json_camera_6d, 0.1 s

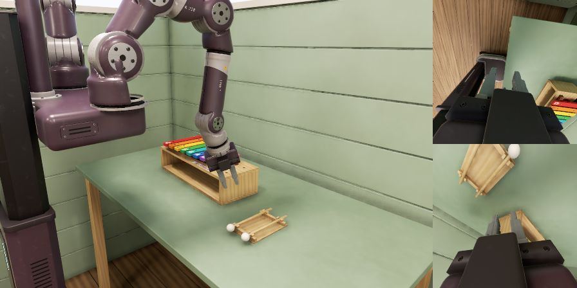R 42 115 1016, 27 80 54, -95 32 1, 26. L -570 -113 1314, 0 96 30, 81 -17 57, 37. Base. Camera 1298, 0 -95 -30
{"right": {"position": [0.042, 0.115, 1.016], "rotation": [0.162, 0.510, -0.845, -0.949, 0.316, 0.009], "gripper": 0.026}, "left": {"position": [-0.570, -0.113, 1.314], "rotation": [-0.593, -0.239, 0.769, 0.805, -0.175, 0.567], "gripper": 0.037}, "base": [0.000, 0.000, 0.000]}

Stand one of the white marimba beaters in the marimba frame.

{"right": {"position": [0.045, 0.130, 0.991], "rotation": [-0.102, 0.631, -0.769, -0.941, 0.189, 0.280], "gripper": 0.026}, "left": {"position": [-0.569, -0.113, 1.314], "rotation": [-0.593, -0.241, 0.768, 0.805, -0.174, 0.567], "gripper": 0.037}, "base": [0.000, 0.000, 0.000]}
